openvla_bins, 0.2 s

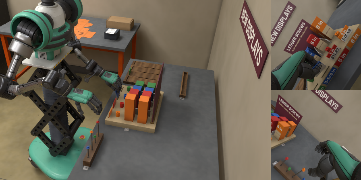R -200 92 1190, 20 82 54, 98 -16 -12, 65, tips 15 6 125, 21 87 126, 4 87 125, -12 87 122, -27 89 109. L -113 4 1667, 38 71 60, -82 -4 57, 0, tips 16 -41 124, 21 -55 126, 5 -52 124, -12 -48 121, -28 -50 109. Base. Camera 1804, 5 -83 -56

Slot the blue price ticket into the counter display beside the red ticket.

128 128 128 128 128 128 175 128 128 128 128 128 128 128 128 128 128 128 128 128 128 128 128 130 130 129 126 131 1 128 128 128 128 128 128 128 127 129 128 129 127 128 128 128 128 128 128
